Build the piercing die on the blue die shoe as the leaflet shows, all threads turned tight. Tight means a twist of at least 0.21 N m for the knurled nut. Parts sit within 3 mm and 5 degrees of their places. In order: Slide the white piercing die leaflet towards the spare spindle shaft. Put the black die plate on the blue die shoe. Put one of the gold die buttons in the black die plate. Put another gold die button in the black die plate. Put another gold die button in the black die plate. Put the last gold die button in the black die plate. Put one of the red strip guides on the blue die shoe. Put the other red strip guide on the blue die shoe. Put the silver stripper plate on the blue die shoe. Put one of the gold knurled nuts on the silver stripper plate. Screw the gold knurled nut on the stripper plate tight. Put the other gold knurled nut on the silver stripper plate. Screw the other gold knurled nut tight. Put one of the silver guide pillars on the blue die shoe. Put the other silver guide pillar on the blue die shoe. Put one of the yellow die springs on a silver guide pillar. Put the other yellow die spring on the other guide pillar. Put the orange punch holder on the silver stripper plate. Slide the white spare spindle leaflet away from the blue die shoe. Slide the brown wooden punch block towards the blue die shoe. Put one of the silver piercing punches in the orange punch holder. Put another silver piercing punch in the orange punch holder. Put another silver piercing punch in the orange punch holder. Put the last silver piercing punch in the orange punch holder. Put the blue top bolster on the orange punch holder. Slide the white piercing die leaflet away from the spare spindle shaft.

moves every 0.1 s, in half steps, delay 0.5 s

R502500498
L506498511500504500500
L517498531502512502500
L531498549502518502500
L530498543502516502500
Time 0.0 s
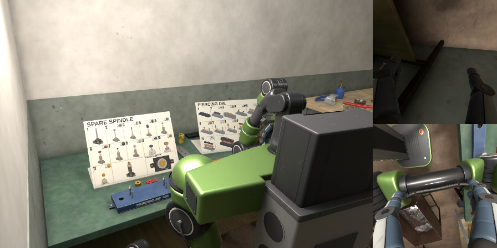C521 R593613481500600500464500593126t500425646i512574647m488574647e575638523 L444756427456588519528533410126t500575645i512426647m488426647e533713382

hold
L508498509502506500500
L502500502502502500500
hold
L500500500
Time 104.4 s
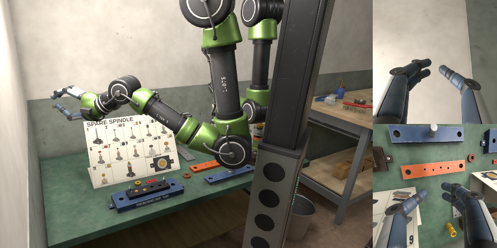C521 R553636573487594468415473455026t500478645i512521647m488521647e575583503 L404564448403495524496600502015t500516645i512485646m488484646e536581415

R629520557505494493500
R629526559509496494500
R627530559511496496500
R625532561515498495500
R623534560517500494500
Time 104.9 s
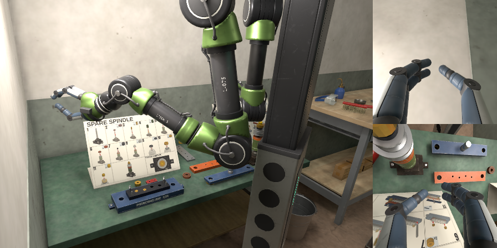C521 R580636583497592462418475448026t500478645i512521647m488521647e570583510 L404564448403495524496600502015t500516645i512485646m488484646e536581415

R623536560522504495500
R621538560524506497500
R619542561528508498500
R619544561532510497500
R615550561535512499500
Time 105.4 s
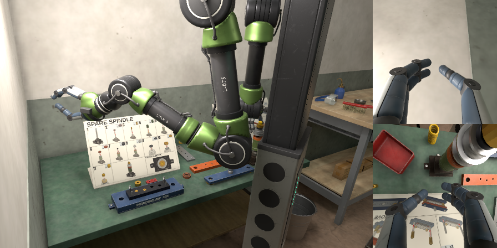C521 R606642595500594466419480445026t500478645i512521647m488521647e571584521 L404563448403495524496600501015t500516645i512485646m488484646e536581415

R606556557535512501500
R579560545529510500500
R549558527520508500500
R523540513
hold
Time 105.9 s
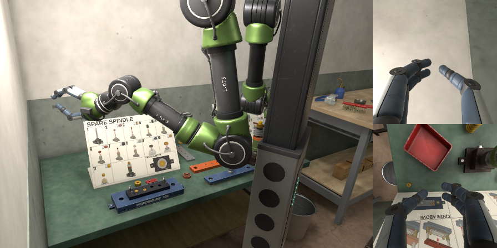C521 R631650608501598482416491446026t500478645i512521647m488521647e578582532 L404563448403495524496600501015t500516645i512485646m488484646e536581415

hold
hold
hold
R500500498
R500510498
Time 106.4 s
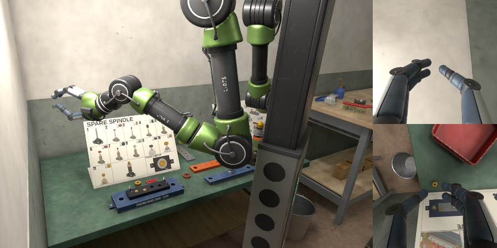C521 R646662617500600499413499451026t500478645i512521647m488521647e586579540 L404563448403495524496600501015t500516645i512485646m488484646e536581415

R499526496502500502500
R500538498
R499544496
R500540498
R500534498
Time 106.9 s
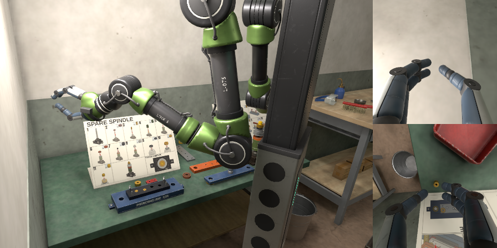C521 R647663617500600500413500451026t500478645i512521647m488521647e586579540 L404563448403495524496600501015t500516645i512485646m488484646e536581415

R500522498
hold
hold
hold
hold
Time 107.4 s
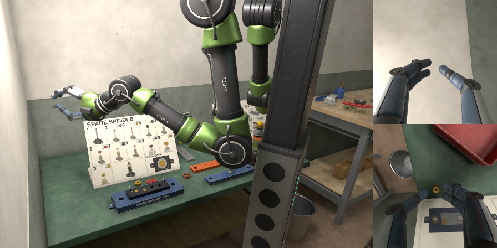C521 R646670617500600500413500451026t500478645i512521647m488521647e588578543 L404563448403495524496600501015t500516645i512485646m488484646e536581415

Rt500508500i500495500m500494500
Rt500511500
Rt500505500i500494500m500494500
Rt500505500i500494500m500494500
Ri500494500m500495500
Rt500503499i500498499m500498499
Rt500503499i500498499m500498499
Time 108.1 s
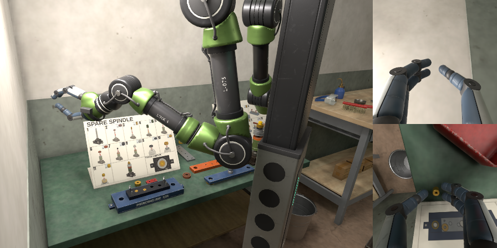C521 R646673617500600501413500451023t500479645i512520647m488520647e589577544 L404563448403495524496600501015t500516645i512485646m488484646e536581415

Rt500501500i500498500
Rt500501500i500498500
hold
Rt500502499i500498499m500498500
hold
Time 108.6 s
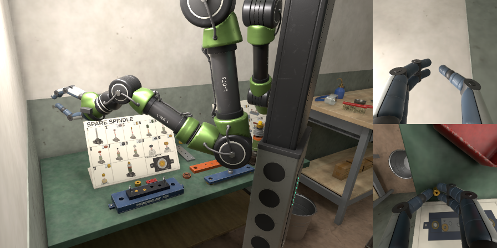C521 R646673617500600501413500451007t500488645i512512647m488512647e589577544 L404563448403495524496600501015t500516645i512485646m488484646e536581415

hold
hold
hold
hold
R499498496
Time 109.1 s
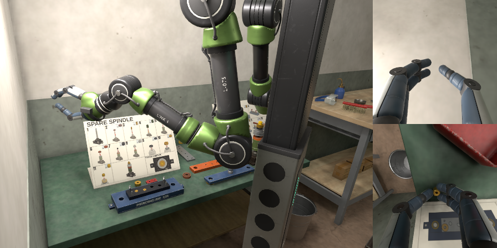C521 R646673617500600501413500451006t500489645i512512647m488511646e589577544 L404563448403495524496600501015t500516645i512485646m488484646e536581415

hold
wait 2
R500482498
R495464497500498498500
R472444492493494497500
R441438480487490497500
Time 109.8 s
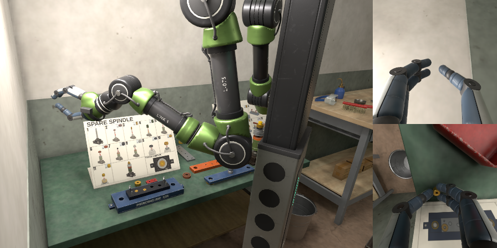C521 R646673617500600501413500451005t500489645i512511647m488511647e589577544 L404563448403495524496600501015t500516645i512485646m488484646e536581415

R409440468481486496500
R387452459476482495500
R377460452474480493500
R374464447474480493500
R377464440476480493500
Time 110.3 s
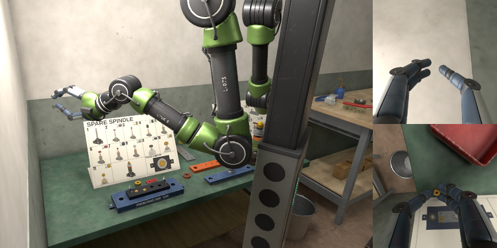C521 R644667616501600499414500450005t500489645i512511647m488511647e586579541 L404563448403495524496600501015t500516645i512485646m488484646e536581415

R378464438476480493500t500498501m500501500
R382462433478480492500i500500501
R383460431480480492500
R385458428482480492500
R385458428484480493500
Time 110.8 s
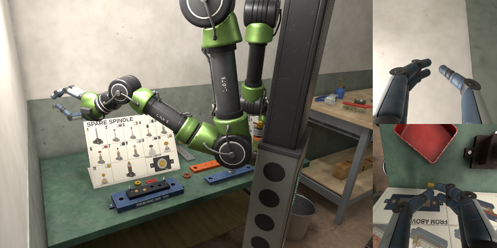C521 R621657608507598483420495440003t500490645i512510646m488510647e575583529 L404563448403495524496600501015t500516645i512485646m488484646e536581415

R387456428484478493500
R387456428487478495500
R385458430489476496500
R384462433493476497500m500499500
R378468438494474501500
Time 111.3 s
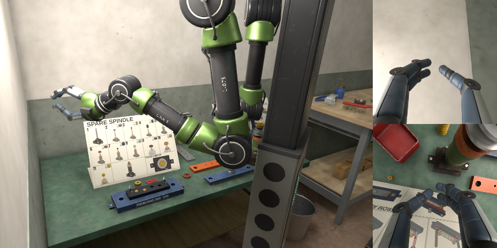C521 R596649594516594471430491430005t500488645i512510647m488511647e570584514 L404564448403495524496600502015t500516645i512485646m488484646e536581415

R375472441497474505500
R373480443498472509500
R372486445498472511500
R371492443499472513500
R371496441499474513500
